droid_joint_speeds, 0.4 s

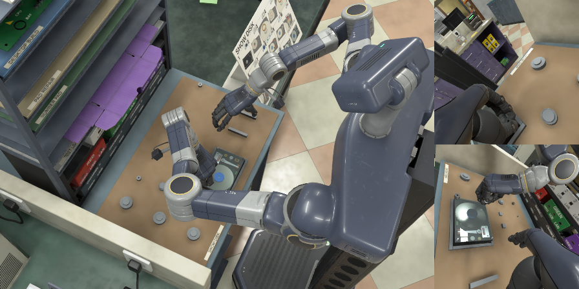R joints 71 73 -109 116 66 -44 1, 398 -152 985, 0 0 -100, 64 76 0, 96, tips 15 -18 120, 21 111 122, 4 112 122, -12 113 119, -28 108 99. L joints 4 75 -105 55 105 -102 -149, 424 68 930, 0 1 -100, 94 -35 0, 2, tips 21 -38 124, 24 -55 125, 5 -56 124, -10 -43 56, -22 -41 51. Torso joints 692. Base. Camera 129 654 2359, 18 -45 -88, -91 -42 3

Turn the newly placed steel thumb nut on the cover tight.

[0.00, 0.00, 0.00, 0.00, 0.00, 0.00, 0.00, 0.00, 0.000, 0.000, 0.000, 0.000, 0.000, 0.000, 0.000, 0.000, 0.000, 0.000, 0.000, 0.000, 0.000, 0.000, 0.000, -0.01, 0.00, 0.00, -0.01, 0.00, 0.00, 0.00, 0.88, 0.002, 0.027, 0.006, 0.002, -0.019, 0.003, 0.000, -0.018, 0.003, 0.000, 0.000, 0.000, 0.000, 0.000, 0.000, 0.000, 0.000, 0.000, 0.000]
